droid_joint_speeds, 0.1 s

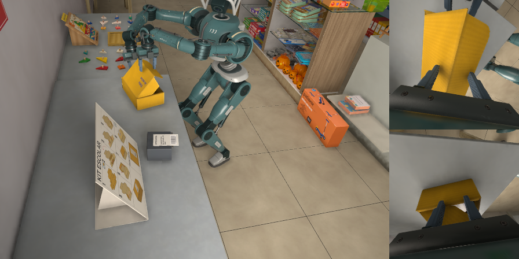R joints 97 34 -104 81 -63 63 -49, 539 -100 86, 1 43 -90, -100 3 0, 45. L joints 104 13 -93 73 101 -93 -32, 523 32 176, 3 -1 -100, -100 2 -4, 69. Torso joints 292. Base. Camera 1089 1357 972, -43 -62 -65, -85 52 7

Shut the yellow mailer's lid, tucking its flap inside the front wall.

[0.00, 0.00, 0.00, 0.00, 0.00, 0.00, 0.00, 0.59, -0.04, 0.09, -0.05, 0.27, -0.19, 0.19, 0.08, 0.38, 0.000, 0.000, 0.000, 0.00]
